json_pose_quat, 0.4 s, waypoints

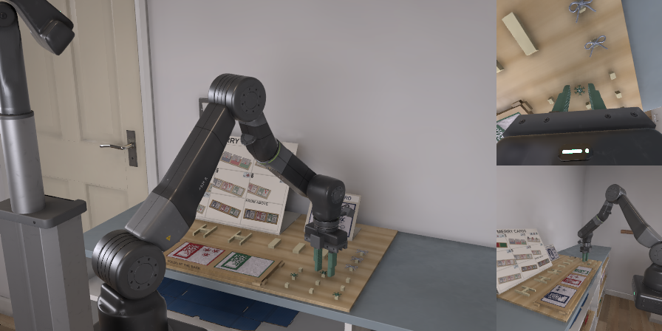R 546 -262 31, 0 0 -100, -34 -94 0, 34. Base. Camera -761 -711 756, 85 44 -30, 46 -89 -2
{"arm": {"position": [0.546, -0.262, 0.031], "rotation": [0.002, -0.985, 0.173, 0.000], "gripper": 0.034}, "base": [0.000, 0.000, 0.000]}

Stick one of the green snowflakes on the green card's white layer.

{"arm": {"rotation": [0.002, -0.985, 0.173, -0.001], "gripper": 0.020}}
